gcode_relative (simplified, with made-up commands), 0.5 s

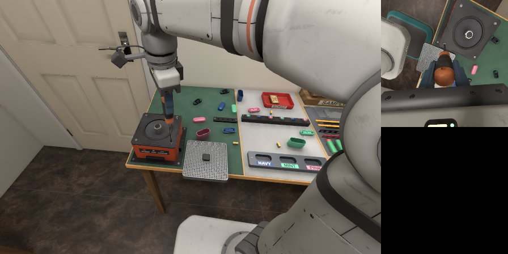R 350 275 269, -1 0 -100, 87 50 -1, 31. Base. Head 8 48. Camera 1 161 580, 66 9 -74, 14 -99 0

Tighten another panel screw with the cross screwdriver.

G91 G1 X0.3 Y0.1 Z10.3 A0.0 B-0.1 C11.8 S21.6
